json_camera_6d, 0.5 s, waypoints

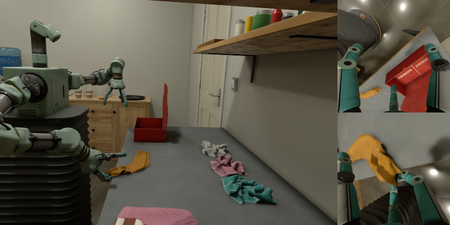R -242 255 929, 46 66 60, -58 73 -37, 68, tips 0 -102 137, 10 6 147, -10 6 147. L -326 -63 1466, -4 98 20, 17 -19 97, 142, tips 0 82 147, 71 -41 147, -71 -41 147. Base. Camera 443, 4 -98 -20
{"right": {"position": [-0.242, 0.255, 0.929], "rotation": [0.677, 0.174, -0.715, -0.575, 0.731, -0.367], "gripper": 0.068, "thumb": [0.000, -0.102, 0.137], "index": [0.010, 0.006, 0.147], "middle": [-0.010, 0.006, 0.147]}, "left": {"position": [-0.326, -0.063, 1.466], "rotation": [-0.984, -0.077, 0.162, 0.174, -0.189, 0.966], "gripper": 0.142, "thumb": [0.000, 0.082, 0.147], "index": [0.071, -0.041, 0.147], "middle": [-0.071, -0.041, 0.147]}, "base": [0.000, 0.000, 0.000]}

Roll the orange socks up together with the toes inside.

{"right": {"position": [-0.237, 0.233, 0.928], "rotation": [0.682, 0.177, -0.709, -0.571, 0.735, -0.366], "gripper": 0.067, "thumb": [0.000, -0.102, 0.136], "index": [0.011, 0.006, 0.147], "middle": [-0.011, 0.006, 0.146]}, "left": {"position": [-0.326, -0.063, 1.466], "rotation": [-0.984, -0.077, 0.162, 0.174, -0.189, 0.966], "gripper": 0.142, "thumb": [0.000, 0.082, 0.147], "index": [0.071, -0.041, 0.147], "middle": [-0.071, -0.041, 0.147]}, "base": [0.000, 0.000, 0.000]}
